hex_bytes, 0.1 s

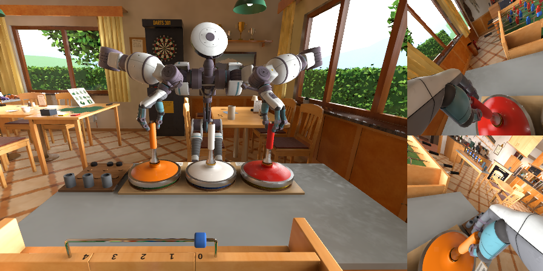R -236 224 881, 2 100 -1, -90 2 -44, 23, tips 21 38 153, 30 84 155, 6 79 154. L 319 226 884, 2 100 1, -53 0 85, 23, tips 22 -37 153, 30 -81 155, 6 -79 154. Base. Camera 505, 0 29 96, 100 -1 0

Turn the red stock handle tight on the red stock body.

8008008007FA7F2A1BEE48008008008008008008008008007FA8078037FC800A20EEA800800800800800800800800800800800800
